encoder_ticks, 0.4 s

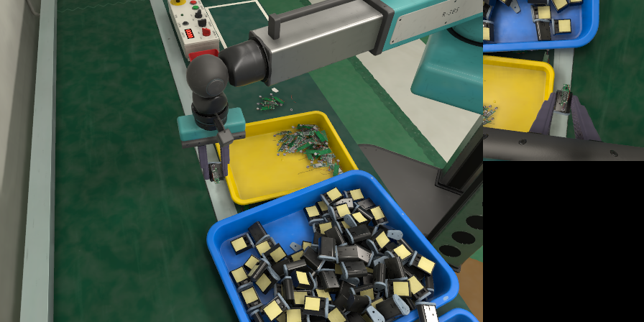R joints -54 88 221 0 -88 104, 480 603 839, 0 0 -100, 76 65 0, 31. Torso joints 611. Camera 190 1035 1509, 29 -56 -77, -89 -47 1
1429,3051,221,2050,1043,3227,31,611

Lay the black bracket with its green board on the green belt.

1459,3046,308,2049,1052,3197,19,611
